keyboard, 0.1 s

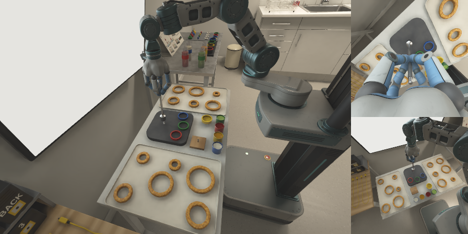R -98 402 618, 0 100 0, 99 0 -12, 3, tips 0 -9 156, 11 0 157, 0 13 157, -11 0 157. Base. Camera 632, -4 67 74, 100 6 0

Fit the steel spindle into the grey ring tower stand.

> a1 f2 x3 ring 1 1 -1
